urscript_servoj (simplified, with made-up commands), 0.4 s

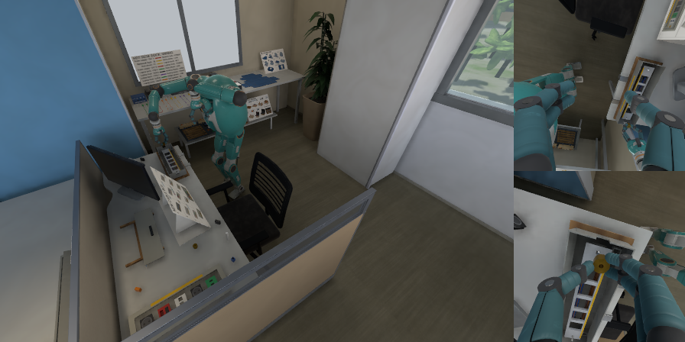R joints 90 44 -86 83 -90 74 53, 520 -132 855, 1 -2 -100, -100 -7 -1, 13, tips 0 -15 145, 12 16 146, -12 15 146. L joints 101 82 -61 121 -65 100 60, 354 237 1120, 1 0 -100, 100 -9 1, 73, tips 0 46 145, 12 -44 147, -12 -44 147. Torso joints 476. Base. Camera 1056 1437 1815, -54 -52 -66, -68 73 -3
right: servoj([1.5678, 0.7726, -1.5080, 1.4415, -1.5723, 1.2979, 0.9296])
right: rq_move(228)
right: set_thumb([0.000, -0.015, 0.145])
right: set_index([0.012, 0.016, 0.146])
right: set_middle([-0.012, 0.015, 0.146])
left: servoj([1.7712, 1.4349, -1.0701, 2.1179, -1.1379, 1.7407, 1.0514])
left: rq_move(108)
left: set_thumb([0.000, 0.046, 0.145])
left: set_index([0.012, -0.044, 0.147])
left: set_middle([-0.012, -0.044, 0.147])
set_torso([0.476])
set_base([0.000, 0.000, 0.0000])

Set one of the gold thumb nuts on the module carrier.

right: servoj([1.5372, 0.7544, -1.5200, 1.4195, -1.5953, 1.2684, 0.9245])
right: rq_move(255)
right: set_thumb([0.000, -0.001, 0.139])
right: set_index([0.012, 0.004, 0.141])
right: set_middle([-0.012, 0.006, 0.142])
left: servoj([1.7716, 1.4340, -1.0702, 2.1179, -1.1379, 1.7409, 1.0523])
left: rq_move(106)
left: set_thumb([0.000, 0.046, 0.146])
left: set_index([0.012, -0.045, 0.147])
left: set_middle([-0.012, -0.045, 0.147])
